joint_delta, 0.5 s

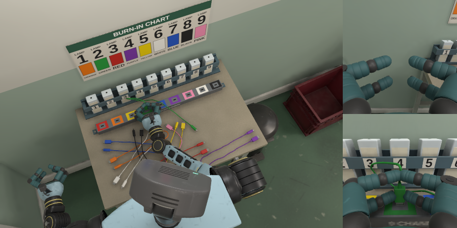R joints 6 1 -32 69 70 34 29, 586 -82 873, 100 0 -2, 0 -100 0, 0, tips 19 -4 109, 19 6 108, -19 13 108, -19 -13 107. L joints -46 18 17 125 -30 4 145, 422 361 975, 100 0 -9, 0 -100 0, 22, tips 19 19 109, 19 -19 109, -19 -19 109, -19 19 109. Torso joints 771. Base. Camera -40 17 2125, 39 -14 -91, -36 -93 -1

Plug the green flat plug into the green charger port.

R517502484458484519539500t500514486i500480478m500480480r500520481 L502502499499500497501501i500500500m500500500r500500500 B500500500
